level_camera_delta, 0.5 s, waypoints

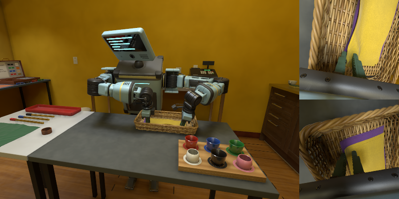R -5 404 882, 5 95 30, 17 -30 94, 16. L 203 404 845, -15 93 32, 18 -30 94, 16. Base. Camera 435, 0 27 96, 100 -1 0

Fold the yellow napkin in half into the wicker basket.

R500460490 L510450490 B500500500
